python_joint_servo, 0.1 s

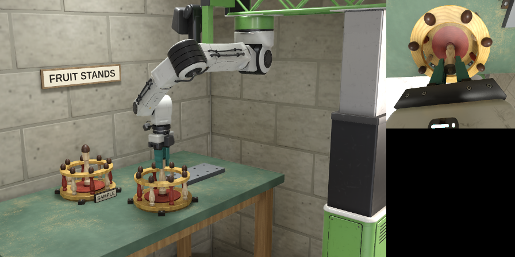R joints -98 96 123 116 -80 -58 153, 560 256 153, 0 0 -100, 13 -99 0, 26. Torso joints 590. Base. Camera -599 1311 625, 67 -71 -21, -73 -68 -1
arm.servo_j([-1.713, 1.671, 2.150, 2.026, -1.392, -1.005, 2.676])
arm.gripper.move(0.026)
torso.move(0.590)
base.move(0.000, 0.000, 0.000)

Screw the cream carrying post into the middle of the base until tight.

arm.servo_j([-1.713, 1.671, 2.151, 2.022, -1.394, -1.004, 2.684])
arm.gripper.move(0.041)
